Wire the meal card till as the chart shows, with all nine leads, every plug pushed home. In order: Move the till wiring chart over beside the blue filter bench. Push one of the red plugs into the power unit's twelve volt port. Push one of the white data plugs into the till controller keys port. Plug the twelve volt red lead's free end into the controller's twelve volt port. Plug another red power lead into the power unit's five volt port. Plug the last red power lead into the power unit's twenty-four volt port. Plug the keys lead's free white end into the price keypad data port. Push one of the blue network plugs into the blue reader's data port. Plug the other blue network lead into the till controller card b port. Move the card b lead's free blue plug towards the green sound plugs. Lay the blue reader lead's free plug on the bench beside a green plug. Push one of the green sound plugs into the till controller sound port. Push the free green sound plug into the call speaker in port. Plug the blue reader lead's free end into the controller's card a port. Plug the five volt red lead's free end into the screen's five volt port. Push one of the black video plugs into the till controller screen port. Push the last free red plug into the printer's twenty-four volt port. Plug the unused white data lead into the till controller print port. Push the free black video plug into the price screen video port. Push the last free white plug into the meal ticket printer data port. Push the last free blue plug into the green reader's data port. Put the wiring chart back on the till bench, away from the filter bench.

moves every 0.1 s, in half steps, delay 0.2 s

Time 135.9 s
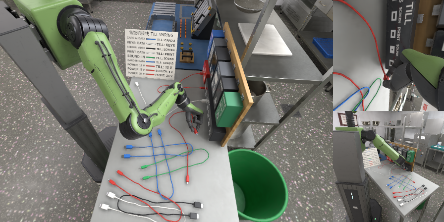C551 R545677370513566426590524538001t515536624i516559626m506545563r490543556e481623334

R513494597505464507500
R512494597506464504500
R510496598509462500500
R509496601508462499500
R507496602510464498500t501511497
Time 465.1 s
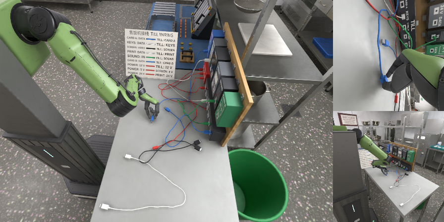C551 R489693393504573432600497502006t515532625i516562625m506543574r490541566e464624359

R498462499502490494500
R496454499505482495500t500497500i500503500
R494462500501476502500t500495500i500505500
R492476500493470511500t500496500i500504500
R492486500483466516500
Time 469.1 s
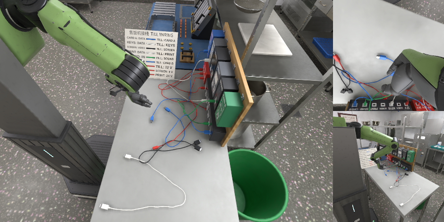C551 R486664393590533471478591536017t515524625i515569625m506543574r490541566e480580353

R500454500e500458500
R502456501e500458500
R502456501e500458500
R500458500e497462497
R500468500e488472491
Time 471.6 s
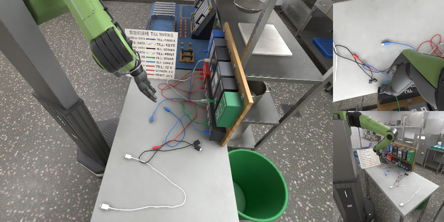C551 R494647385567533434496591541017t515524625i515569625m506543574r490541566e471563352

R498500499 B510499488
R498500501
R498498499
hold
hold
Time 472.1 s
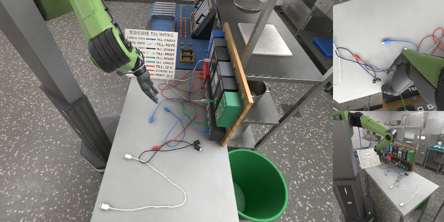C551 R495647384563533430499591542017t515524625i515569625m506543574r490541566e469564353

hold
R498518507496486509500 B500500500
R492536508493472519500
R484548511490464524500
R481556515488458526500
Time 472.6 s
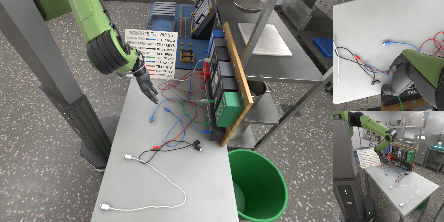C551 R495651385567536435488592538017t515524625i515569625m506543574r490541566e464567352

R483560521487456526500
R484562525484456525500
R484564525480458526500
R485562523476460525500
R489558520471464529500
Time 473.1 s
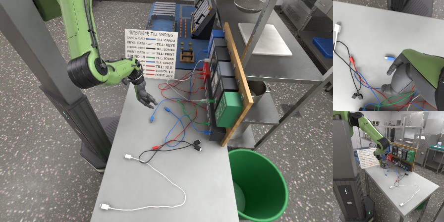C551 R491668392578546458456589514017t515524625i515569625m506543574r490541566e445585355

R492554517467468530500
R494548514465474532500
R495542512464480535500
R493534512465484539500
R494528514465490541500
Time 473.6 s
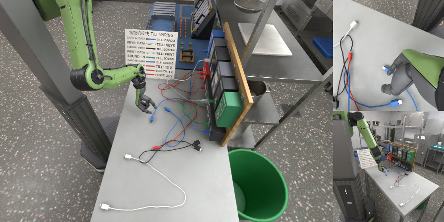C551 R489682396573557463433569474017t515524625i515569625m506543574r490541566e438603371

R494522516467494540500
R494516516468498542500
R493510519470502543500
R495506520472506541500
R495508518477508535500
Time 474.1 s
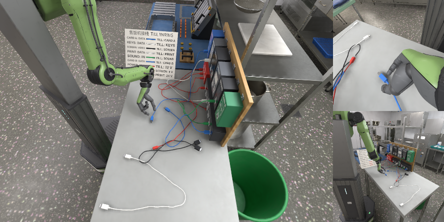C551 R486688399553568449416532455017t515524625i515569625m506543574r490541566e441613388

R496510516483510528500
R498508509490506515500
hold
hold
hold
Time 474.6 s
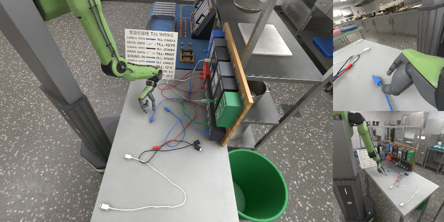C551 R485690402532569435409502458017t515524625i515569625m506543574r490541566e450617407

hold
R506508484496502501500
R514516467492504502500
R516520467
R512518476
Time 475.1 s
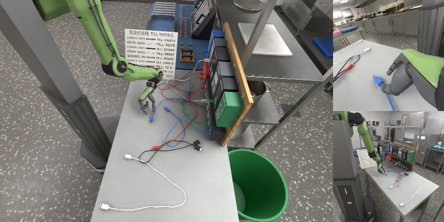C551 R486692398531567433409501459017t515524625i515569625m506543574r490541566e452617407

R506516484
R503512489t500506500i500496500
R502508493t500507500i500495500
R501506498i500495500
Rt499505500i500495500
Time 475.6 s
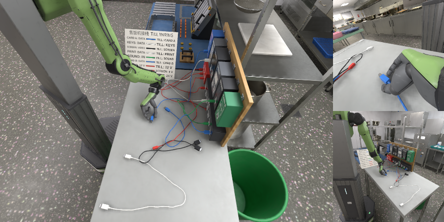C551 R488696394531567432409500459013t515527625i515567626m506543574r490541566e454617409

Rt499505500i500494500
Rt499505500i500494500
Rt499506499i501493499
Rt499504499i500495499
Rt499509497i501490497m500500498r500500499
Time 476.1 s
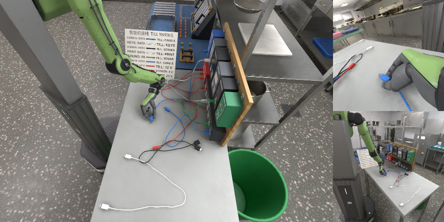C551 R488696394530567432409500459004t516533625i516562626m506543574r490541566e454617409

Rt500515494i502484494m500500497r500500497
R500498500t501523491i504475490m500500497
R501490502499498498500t502525489i505473487m500500497r500500497
R498478501498500499500t502521492i504476490m500500497r500500497
R498468501497500497500t502514495i503484494m500500497
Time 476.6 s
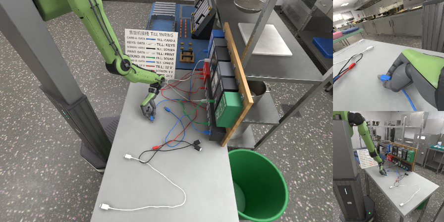C551 R488695394531567432409500459000t515536624i516560625m506543571r490541563e454617408

R498462499500496492500t502510497i501488496m500500497r500500497
R498464499503494489500t505510497m500500497
R498476499502498491500t506512496i500487495m500500497r500501497
Rt505512497i501488496m500500497
Rt503512496r500501498
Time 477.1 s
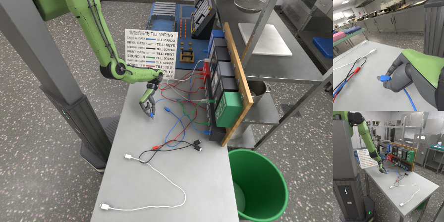C551 R487687394537565433410506456001t515535624i517560626m506543566r490541559e450616401

R502500499m500501498r500501498
hold
R499498498t502513496i502487495m500501499r500501499
R499492498505496495500t502514496i502486495
R498484499508492490500
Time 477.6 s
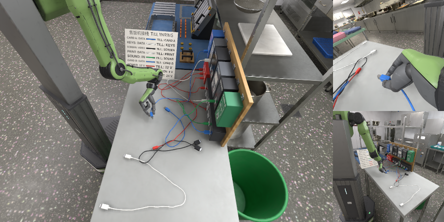C551 R488686394537564433410507456002t517535624i516560626m507545563r490543556e450615399

R495478497509492487500t502514495
R497476497509490489500
R497476497510490491500
R498478499508492492500
R500486500
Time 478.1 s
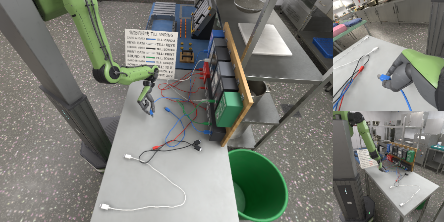C551 R487681393549565442415519450002t517535624i516560626m507545563r490543555e445612389

hold
hold
hold
R510490506507494494500
R522480513513490486500
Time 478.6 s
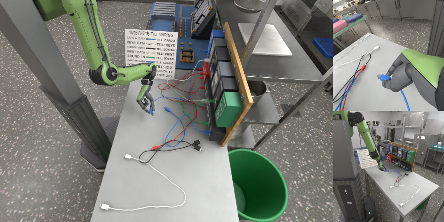C551 R487679394551565444417522449002t517535624i516560626m507545563r490543555e444612387

R535480523518486483500
R548486532522484482500
R556488539524482481500
R557490540524482481500
R554490539524480481500
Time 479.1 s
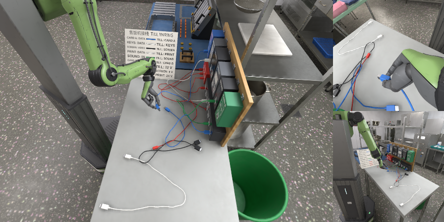C551 R497675400565565461427541445002t517535624i516560626m507545563r490543555e446609382

R551488536524480481500
R545488529524480481500
R542490524524482481500
R536492517524482483500t501514496i502485495
R532494512524480483500
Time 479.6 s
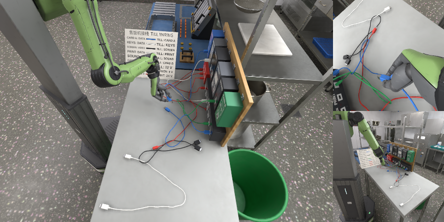C551 R512672411581558488446565446002t517536624i516560626m507545563r490543555e451605377

R532496510525480485500
R534496511527482484500t502514495
R539494512527480486500
R542494517526478489500t503515495i503483494
R547494520526478489500
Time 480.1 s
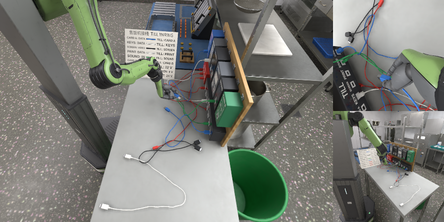C551 R523670416589543518468585458001t516536624i515560626m507545563r490543555e456594367

R551494521526480489500t502513495i503485494
R556494522526480491500t502517494i503482493
R561492525526478489500t502520492i503479491
R560490529526478489500t503523491i504476490
R556488530526478489500t503526489i505474488
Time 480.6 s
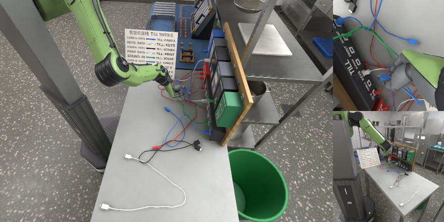C551 R538668423586526544484596475001t516536624i516559625m507545563r490543555e464588365

R554486529524480489500t504529487i506471486
R555488526523482485500t504530486i506470485
R553502521519488485500t503523490i504476489
R547514514513496486500t503517493i504481492m500501499
R529512509506500492500t503520492i503477490
